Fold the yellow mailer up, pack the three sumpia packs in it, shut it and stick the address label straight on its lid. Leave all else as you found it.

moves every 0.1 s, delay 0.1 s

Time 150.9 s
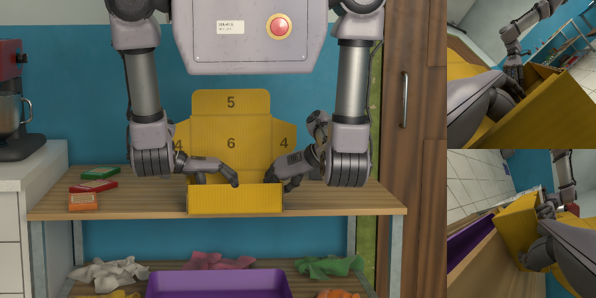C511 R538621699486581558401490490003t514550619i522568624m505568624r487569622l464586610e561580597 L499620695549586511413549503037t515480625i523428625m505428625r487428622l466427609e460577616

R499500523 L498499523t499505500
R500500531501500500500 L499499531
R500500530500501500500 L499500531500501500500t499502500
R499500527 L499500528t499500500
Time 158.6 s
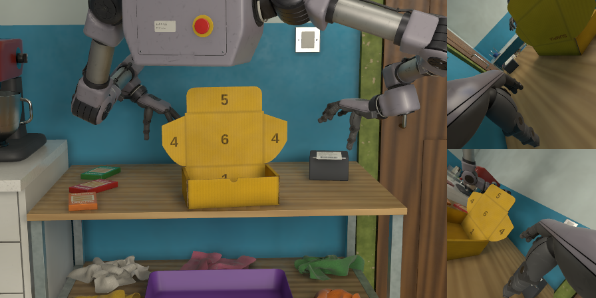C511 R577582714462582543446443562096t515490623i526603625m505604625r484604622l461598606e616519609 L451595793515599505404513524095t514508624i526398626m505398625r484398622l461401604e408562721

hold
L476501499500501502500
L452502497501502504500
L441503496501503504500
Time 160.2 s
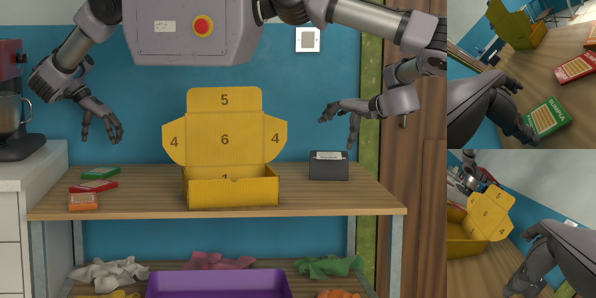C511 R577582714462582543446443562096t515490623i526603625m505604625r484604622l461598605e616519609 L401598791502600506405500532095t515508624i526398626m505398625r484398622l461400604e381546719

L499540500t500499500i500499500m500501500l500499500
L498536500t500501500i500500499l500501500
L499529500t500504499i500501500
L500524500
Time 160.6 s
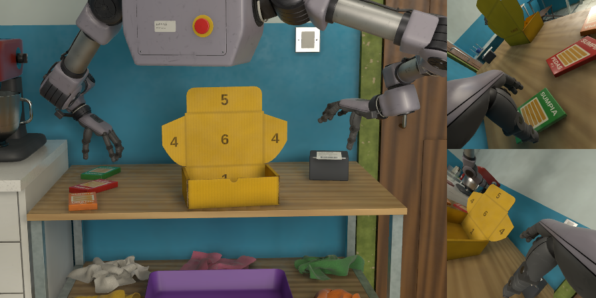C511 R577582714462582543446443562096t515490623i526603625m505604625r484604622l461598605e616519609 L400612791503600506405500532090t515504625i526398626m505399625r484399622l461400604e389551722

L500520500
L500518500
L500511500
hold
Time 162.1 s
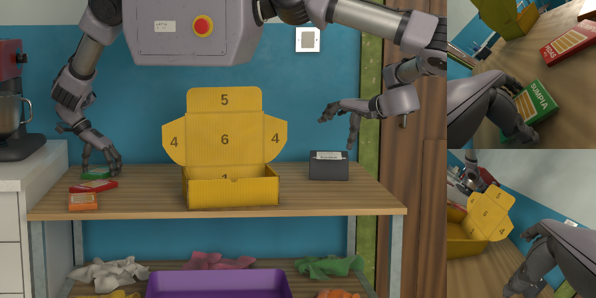C511 R577582714462582543446443562096t515490623i526603625m505604625r484604622l461599605e616519609 L400624791502600506405500532090t515505624i525401626m505400625r484399622l462406607e394553725

Lt500494500i500504500m500505500r500504500l501504501
Lt500494500i500504500m500505500r500504500l501503500
Lt500494500m500505500r500504500l500501499
Lt500494500i500503500m500505500r500504500l500499499
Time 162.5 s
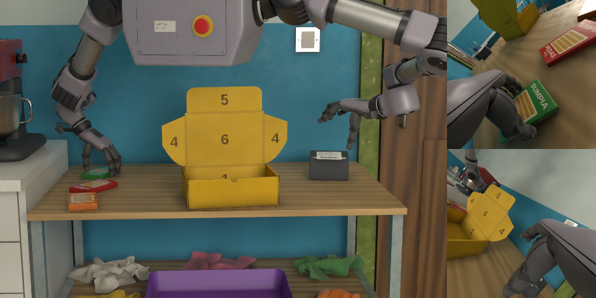C511 R577582714462582543446443562096t515490623i526603625m505604625r484604622l461599605e616519609 L400624791502600506405500532074t515497624i525407626m505407625r485405622l465419611e395553725

Lt500499500i500503500m500501500r500504500l499497498
Li500504500m500499500r500504500l499496498
Lt500495500i500499500m500501500r500505500l499493498
Lt500489500i500501500m500502500r500500499
Lt500488500i500502500m500503500
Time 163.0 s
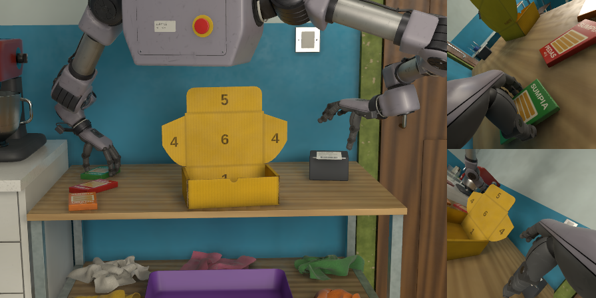C511 R577582714462582543446443562096t515490623i526603625m505604625r484604622l461599605e616519609 L400624791502600506405500532073t515496624i525408626m505408625r485409622l465418611e395553725

Li500504500m500503500r500501500
Li500505500m500504500l499497499
Lr500503501
hold
Lr500502500
L499490500
L499472500
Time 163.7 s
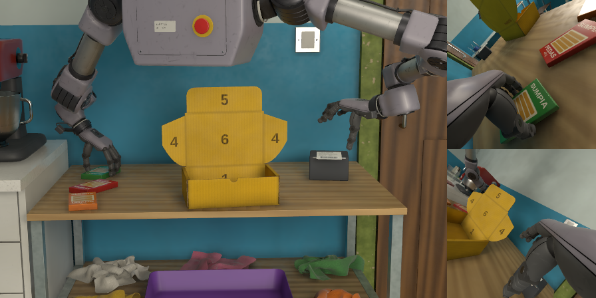C511 R577582714462582543446443562096t515490623i526603625m505604625r484604622l461599605e616519609 L400624791502600506405500532070t515494624i525409625m505408625r485408622l465418611e395553725

L500459500
L500454500
L500455500
L500455500
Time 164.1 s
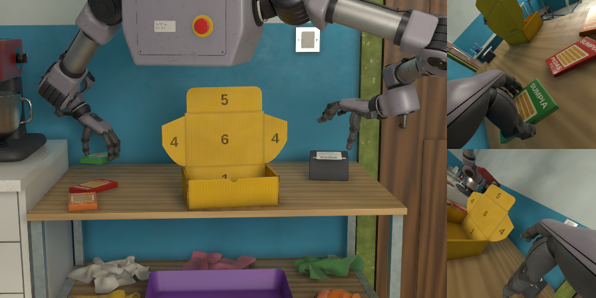C511 R577582714462582543446443562096t515490623i526603625m505604625r484604622l461599605e616519609 L400611791502600507405499532070t515494624i525409625m505408625r485408622l465418611e386550720

L500467500
L500485500
hold
hold
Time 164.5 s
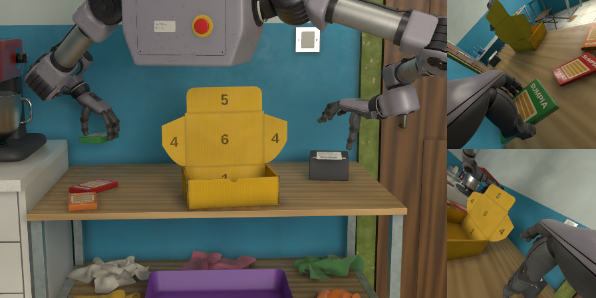C511 R577582714462582543446443562096t515490623i526603625m505604625r484604622l461599605e616519609 L400595791502600506405499532070t515494624i525409625m505408625r485408622l465418611e379545719

hold
B498498501
B493491504
B486482508
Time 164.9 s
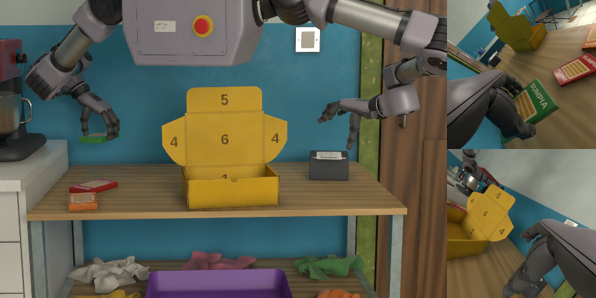C511 R577582714462582543446443562096t515490623i526603625m505604625r484604622l461599605e616519609 L400595790502600506405500532070t515494624i525409625m505408625r485408622l465417611e379545719

B479473512
B473465515
B467458518
B464454520
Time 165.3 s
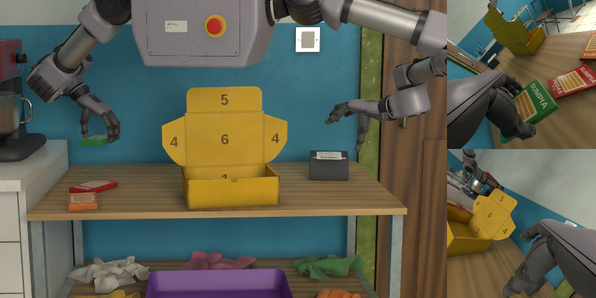C511 R581582708461582542444443560096t515490623i526603625m505604625r484604622l461599605e625519602 L402595779502600506405500530070t515494624i525409625m505408625r485408622l464417611e385545704

B461450521
B460449522
B460448522
B463451521
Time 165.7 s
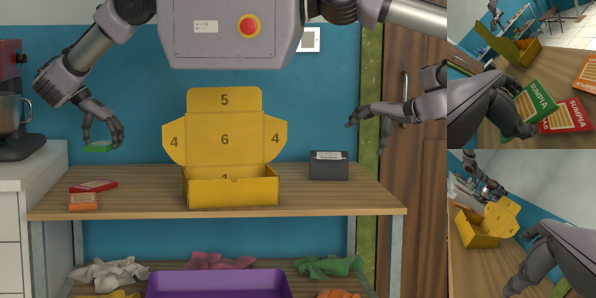C511 R592582692458582539441443557096t515490623i526603625m505604625r484604622l461599605e642519589 L409595752501600507403500524070t515494624i525409625m505408625r485408622l464417611e396545675

B465455520
B470462517
B475468514
Lt501490501 B482477510
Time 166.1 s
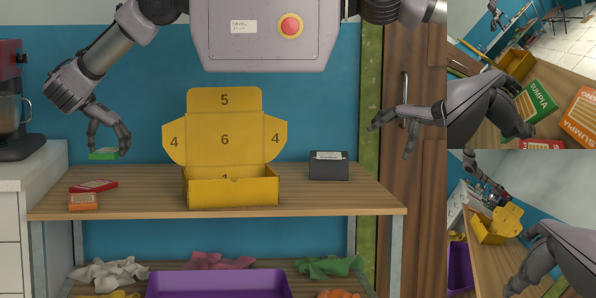C511 R604582677456582536437443553096t515490623i526603625m505604625r484604622l461599605e660519578 L417595725501600507402500518070t515494624i525409625m505408625r485408622l464417611e409545649

B489487506
hold
hold
hold
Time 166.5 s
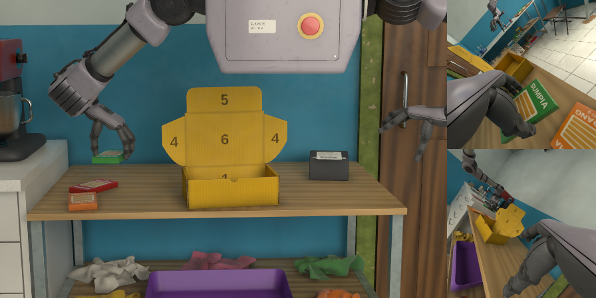C511 R609582670455582535436443551096t515490623i526603625m505604625r484604622l461599605e666519574 L422595714501600507401500515070t515494625i525409625m505408625r485408622l464417611e414545640

hold
hold
hold
L503500497
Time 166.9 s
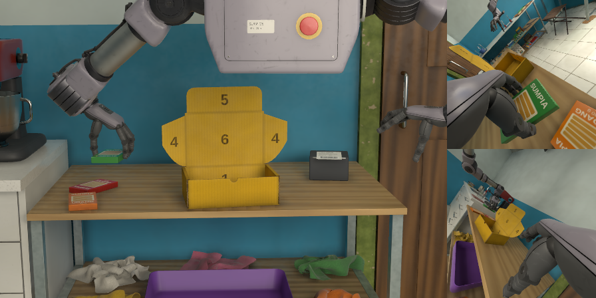C511 R609582671455582535436443551096t515490623i526603625m505604625r484604622l461599605e666519575 L421595715501600507401500515070t515494625i525409625m505408625r485408622l464416611e413545640

L517500482500497500500
L534500466500495500500
L546501460500494500500
L552500465500494499500
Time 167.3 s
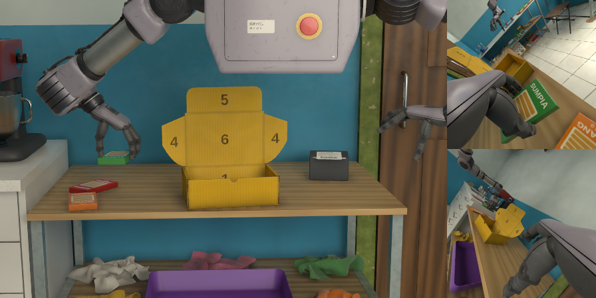C511 R609582671455582535436443551096t515490623i526603625m505604625r484604622l461599605e666519575 L428595707500600507401499511070t515494625i525409625m505408625r485408622l464416611e407542630

L558500481500493498500
L562501497500493499500
L563502508500493499500
L563502513500492499500
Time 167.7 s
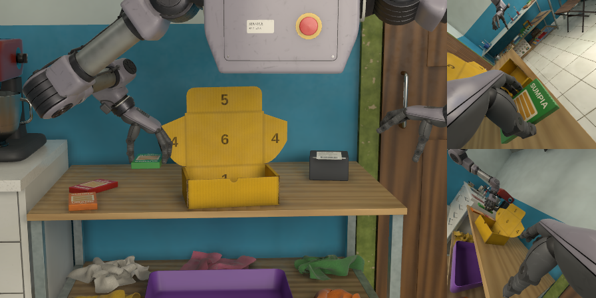C511 R609582671455582535436443551096t515490623i526603625m505604625r484604622l461599605e666519574 L452595698499600507400499502070t516494625i525409625m505408625r485408622l464416611e408547620

L560502515500492499500
L560503516501493500500
L558513516501494500500
L551524515500496500500
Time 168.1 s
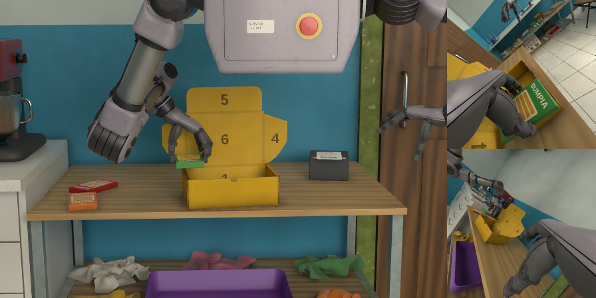C511 R609582671455582535436443551096t515490623i526603625m505604625r484604622l461599605e666519574 L479597704499600507401500490070t515494625i525409625m505408625r485408622l464416610e443572625

L539534512500498500500i500505501
L526539510
L513539506
L505535503t500491499
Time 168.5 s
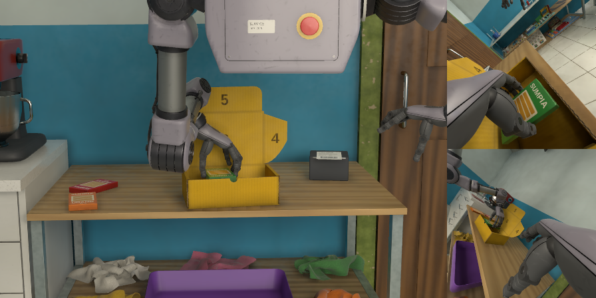C511 R609581671455582535436443551096t515490623i526603625m505604625r484604622l461599605e666519574 L496608709500600506401500486070t516494625i525408625m505408625r485409622l464416610e470577628

L500528501
L499519500
L499510500
hold
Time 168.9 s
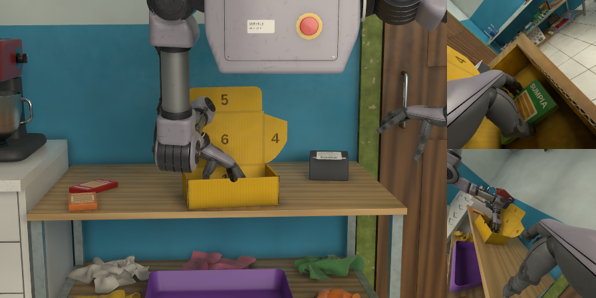C511 R609582671455582535436443551096t515490623i526603625m505604625r484604622l461599605e666519574 L498622710499600507401500486070t515494624i525408626m505408625r485409622l464416610e473577627

hold
Lt500493500i500503500m500503500l499497499
Lt500498500i500501500m500501500r500501500l500499500
Lt500501500i500499500m500499500r500499500
hold
Lt500501500i500499500m500499500r500499500l500499500
Li500499500m500499500r500498500l500499500
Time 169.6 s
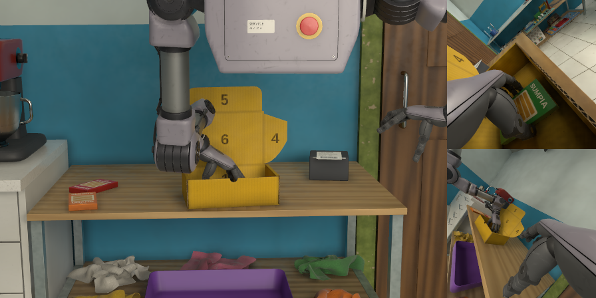C511 R609582671455582535436443551096t515490623i526603625m505604625r484604622l461599605e666519574 L498623710499600507401500486074t515496624i525407626m505407625r485408621l464414610e473578627

Lt500503500i500497500m500497500r500497500l499497499
Lt500508500i501493500m500494500r499494500l498492497
Lt500511500i501492500m500491500r499491500l498490496
Lt500511500i501492499m500491500r499492500l498489496
Lm500495500
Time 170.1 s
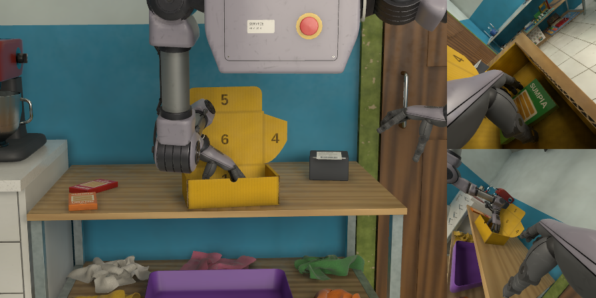C511 R609582671455582535436443551096t515490623i526603625m505604625r484604622l461599605e666519574 L498623710499600507401500486092t515505624i526398625m505399625r484399622l462406607e473578627

Li500499500m500499500l499496498
Li500501500
hold
hold
hold
